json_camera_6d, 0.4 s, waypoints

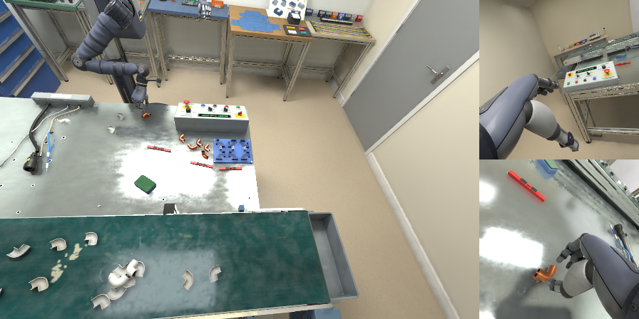R -598 -325 1265, -14 55 82, -19 80 -57, 19, tips 15 23 124, 15 71 126, 6 44 74, -10 40 66, -22 39 59. L -277 -1046 1481, -13 93 35, -53 -36 77, 96, tips 15 12 123, 21 -106 124, 4 -106 125, -13 -107 122, -28 -104 102. Base. Camera 1011, 13 -55 -83
{"right": {"position": [-0.598, -0.325, 1.265], "rotation": [0.971, 0.239, 0.008, -0.192, 0.801, -0.566], "gripper": 0.019, "thumb": [0.015, 0.023, 0.124], "index": [0.015, 0.071, 0.126], "middle": [0.006, 0.044, 0.074], "ring": [-0.010, 0.040, 0.066], "little": [-0.022, 0.039, 0.059]}, "left": {"position": [-0.277, -1.046, 1.481], "rotation": [-0.840, 0.083, -0.537, -0.527, -0.365, 0.768], "gripper": 0.096, "thumb": [0.015, 0.012, 0.123], "index": [0.021, -0.106, 0.124], "middle": [0.004, -0.106, 0.125], "ring": [-0.013, -0.107, 0.122], "little": [-0.028, -0.104, 0.102]}, "base": [0.000, 0.000, 0.000]}

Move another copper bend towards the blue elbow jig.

{"right": {"position": [-0.600, -0.318, 1.278], "rotation": [0.973, 0.230, 0.003, -0.189, 0.805, -0.562], "gripper": 0.019, "thumb": [0.015, 0.023, 0.124], "index": [0.015, 0.070, 0.126], "middle": [0.006, 0.044, 0.073], "ring": [-0.010, 0.041, 0.066], "little": [-0.021, 0.039, 0.059]}, "left": {"position": [-0.278, -1.046, 1.480], "rotation": [-0.836, 0.089, -0.541, -0.533, -0.365, 0.764], "gripper": 0.096, "thumb": [0.015, 0.012, 0.123], "index": [0.021, -0.106, 0.124], "middle": [0.004, -0.106, 0.125], "ring": [-0.013, -0.107, 0.122], "little": [-0.028, -0.104, 0.102]}, "base": [-0.001, 0.000, 0.001]}
